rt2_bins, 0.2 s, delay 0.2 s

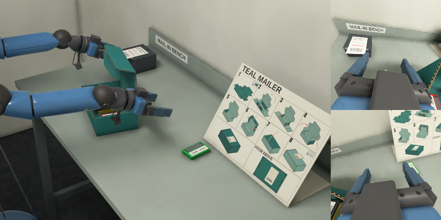R 668 -195 155, 89 17 -41, 18 -98 -3, 93. L 621 235 155, 91 2 -41, 3 -100 3, 93. Base. Camera 201 -1545 1055, 28 79 -54, 94 -33 1

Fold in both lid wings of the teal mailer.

0 120 140 128 128 128 128 0 123 114 128 128 128 128 0 128 128 128
